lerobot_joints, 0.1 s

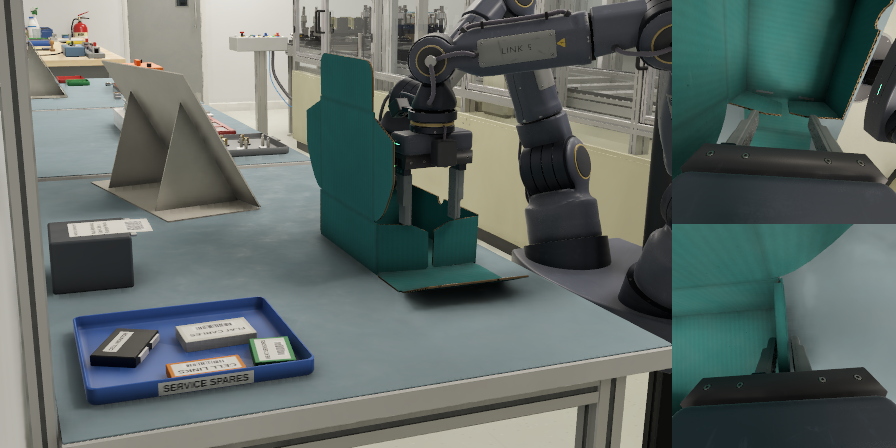R joints -29 18 -17 112 -39 31 40, 496 -156 27, 48 0 -88, -1 -100 -1, 20. L joints -10 31 18 80 -26 81 -54, 485 100 92, -1 -2 -100, -100 -6 1, 71. Torso joints 388. Base. Camera 1066 1224 397, -35 -90 -25, -93 36 0
{"right_j1.pos": -29.5, "right_j2.pos": 18.4, "right_j3.pos": -16.7, "right_j4.pos": 112.4, "right_j5.pos": -38.7, "right_j6.pos": 31.2, "right_j7.pos": 40.3, "right_grip.pos": 18, "left_j1.pos": -10.1, "left_j2.pos": 30.6, "left_j3.pos": 18.0, "left_j4.pos": 80.0, "left_j5.pos": -26.0, "left_j6.pos": 81.3, "left_j7.pos": -53.7, "left_grip.pos": 65, "t1.pos": 388.1, "forward.pos": 0.0, "left.pos": 0.0, "turn_left.pos": 0.0}

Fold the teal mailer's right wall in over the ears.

{"right_j1.pos": -30.2, "right_j2.pos": 18.8, "right_j3.pos": -18.1, "right_j4.pos": 113.3, "right_j5.pos": -41.2, "right_j6.pos": 28.8, "right_j7.pos": 42.4, "right_grip.pos": 18, "left_j1.pos": -8.1, "left_j2.pos": 29.9, "left_j3.pos": 16.6, "left_j4.pos": 76.6, "left_j5.pos": -23.3, "left_j6.pos": 83.1, "left_j7.pos": -50.3, "left_grip.pos": 28, "t1.pos": 388.5, "forward.pos": 0.1, "left.pos": -0.1, "turn_left.pos": 0.0}
